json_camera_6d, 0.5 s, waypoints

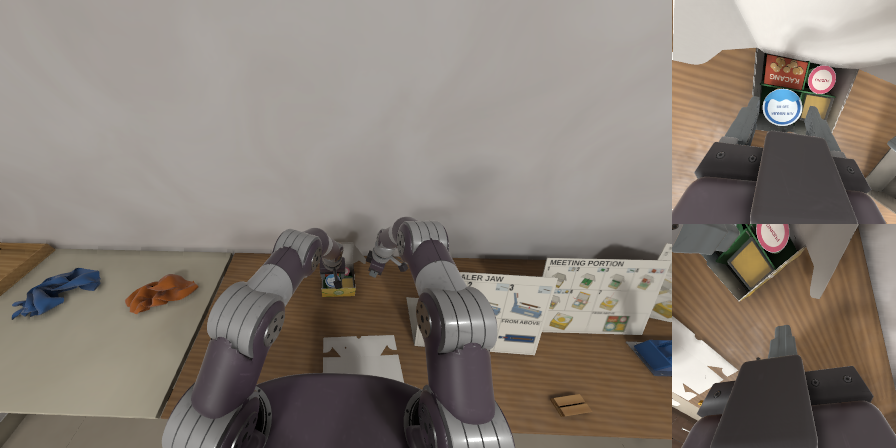R 152 201 912, -10 67 73, 39 -65 65, 0. L -13 214 932, 0 57 82, 100 -3 2, 67. Base. Camera 1673, 0 -72 -69
{"right": {"position": [0.152, 0.201, 0.912], "rotation": [-0.917, -0.347, 0.195, 0.386, -0.653, 0.652], "gripper": 0.000}, "left": {"position": [-0.013, 0.214, 0.932], "rotation": [-0.034, -0.824, 0.566, 0.999, -0.029, 0.018], "gripper": 0.067}, "base": [0.000, 0.000, 0.000]}

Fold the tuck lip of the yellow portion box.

{"right": {"position": [0.092, 0.145, 0.887], "rotation": [-0.621, -0.681, 0.387, 0.758, -0.396, 0.519], "gripper": 0.000}, "left": {"position": [-0.080, 0.121, 0.855], "rotation": [0.086, -0.836, 0.542, 0.978, -0.035, -0.208], "gripper": 0.067}, "base": [0.000, 0.000, 0.000]}
